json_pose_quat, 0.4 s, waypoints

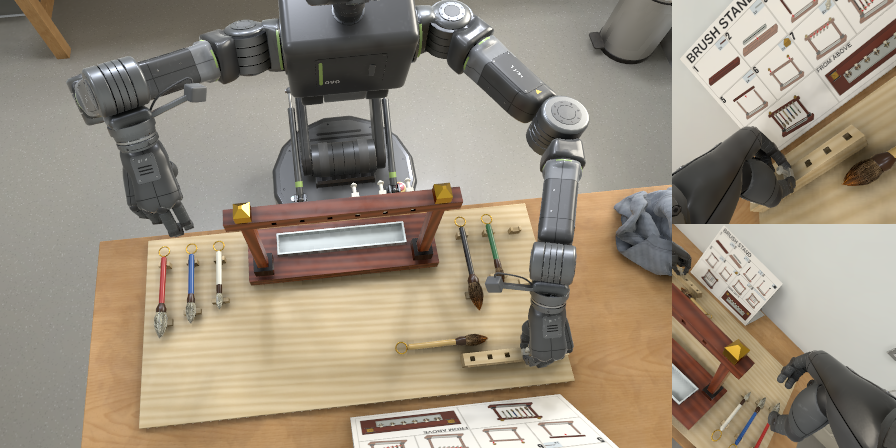R 521 -332 324, -1 0 -100, 99 17 -1, 40, tips 15 19 124, 24 75 125, 6 74 125, -10 40 66, -21 39 59. L 771 274 52, 7 0 -100, -100 1 -7, 1, tips 15 -34 124, 16 -57 125, 7 -43 71, -10 -40 63, -21 -39 57. Base. Camera 919 -103 1090, -41 3 -91, 11 99 -2
{"right": {"position": [0.521, -0.332, 0.324], "rotation": [0.002, -0.644, -0.765, 0.002], "gripper": 0.040, "thumb": [0.015, 0.019, 0.124], "index": [0.024, 0.075, 0.125], "middle": [0.006, 0.074, 0.125], "ring": [-0.010, 0.040, 0.066], "little": [-0.021, 0.039, 0.059]}, "left": {"position": [0.771, 0.274, 0.052], "rotation": [0.026, -0.704, 0.710, -0.023], "gripper": 0.001, "thumb": [0.015, -0.034, 0.124], "index": [0.016, -0.057, 0.125], "middle": [0.007, -0.043, 0.071], "ring": [-0.010, -0.040, 0.063], "little": [-0.021, -0.039, 0.057]}, "base": [0.000, 0.000, 0.000]}

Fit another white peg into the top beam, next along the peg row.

{"right": {"position": [0.521, -0.331, 0.324], "rotation": [0.004, -0.644, -0.765, -0.001], "index": [0.024, 0.074, 0.125]}, "left": {"position": [0.771, 0.274, 0.057], "rotation": [0.027, -0.703, 0.711, -0.023], "gripper": 0.000, "thumb": [0.017, -0.047, 0.120], "index": [0.018, -0.044, 0.121], "middle": [0.007, -0.043, 0.067], "ring": [-0.010, -0.040, 0.059], "little": [-0.021, -0.040, 0.053]}, "base": [0.000, 0.000, -0.001]}
